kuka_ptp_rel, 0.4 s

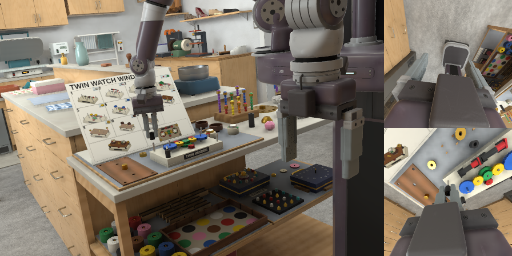R joints 50 39 36 83 -1 22 69, 316 -497 100, 0 -1 -100, -88 47 0, 14. L joints -2 23 27 107 0 23 2, 405 174 195, 0 0 -100, 0 -100 0, 94. Torso joints 787. Base. Camera 842 469 401, -56 -79 -26, -79 60 -10

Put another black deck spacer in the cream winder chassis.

R: PTP_REL {A1 -0.15, A2 0.73, A3 0.13, A4 -0.42, A5 -0.01, A6 -0.42, A7 0.16}
R: GRIP(0.0)
